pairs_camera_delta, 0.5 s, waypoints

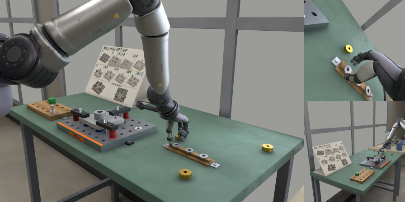R 79 127 935, 0 96 28, 71 -20 68, 34, tips 12 16 104, 20 63 106, 5 63 105, -8 34 56. Base. Camera 421, 0 -96 -28

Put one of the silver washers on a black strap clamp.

position x=+0 y=+15 z=+4 grip=-14 thumb thumb_x=+1 thumb_y=+7 thumb_z=+0 index index_x=+0 index_y=-9 index_z=+0 middle middle_x=+0 middle_y=-7 middle_z=+0 ring ring_x=-1 ring_y=+0 ring_z=+0 | base forward=+0 left=+0 turn_left=+0.0
